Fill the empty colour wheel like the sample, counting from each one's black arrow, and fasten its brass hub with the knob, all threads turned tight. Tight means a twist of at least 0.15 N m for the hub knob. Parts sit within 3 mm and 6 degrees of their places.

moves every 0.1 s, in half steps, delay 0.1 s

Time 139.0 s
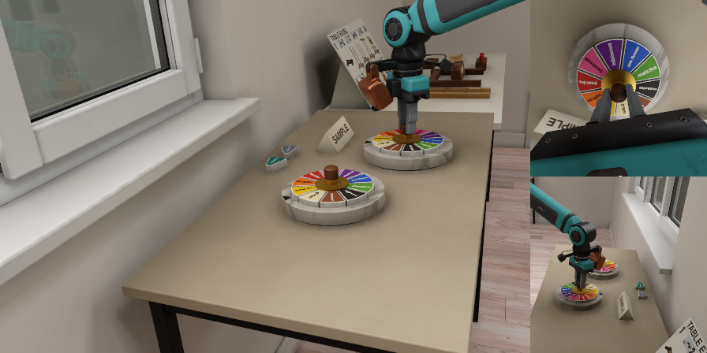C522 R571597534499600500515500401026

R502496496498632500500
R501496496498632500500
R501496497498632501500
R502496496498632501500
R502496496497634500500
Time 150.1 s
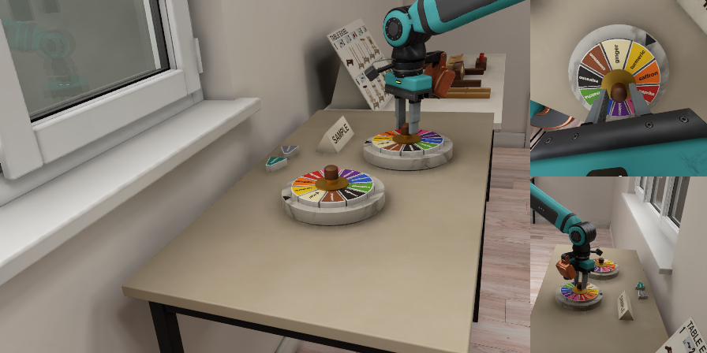C522 R571596534499600500453500588037

R503496497502374501500
R503496497500374500500
R501496497502372499500
R501498497502372499500
R502498498502372502500
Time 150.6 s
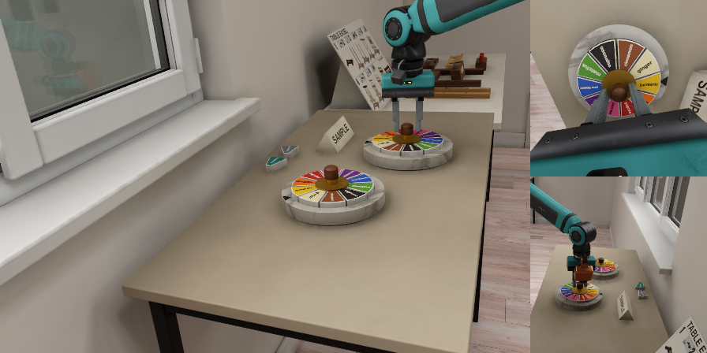C522 R571596534499600500401499513037

R502496498500374502500
R500496498500374502500
R501498498500372500500
R501498498502372501500
R501498499501372501500
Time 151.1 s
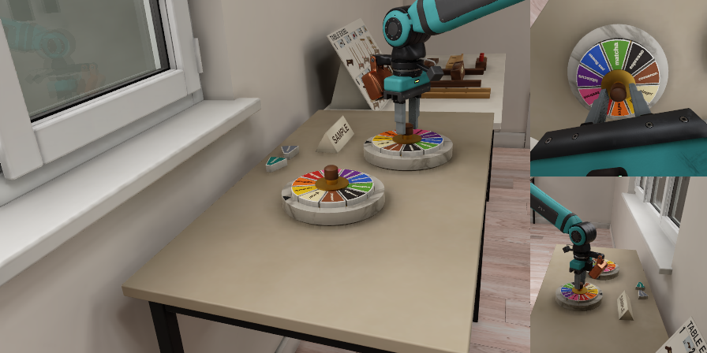C522 R571596533499600500431499427037

R502496499501376502500
R501496497500394500500
R502496498500418500500
R502498498500450500500
hold
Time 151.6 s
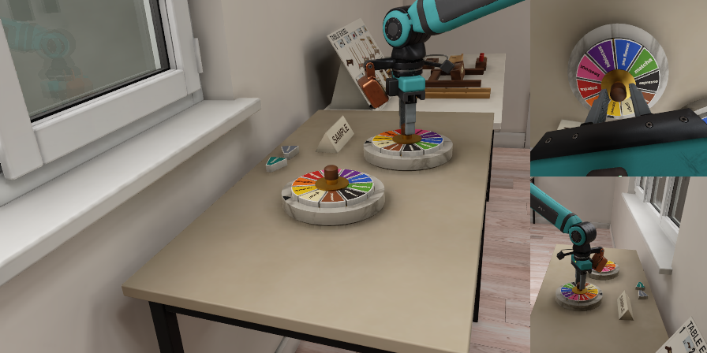C522 R571596533499600500508500400037

hold
hold
hold
R500496498500512500463
R500496498500528500500
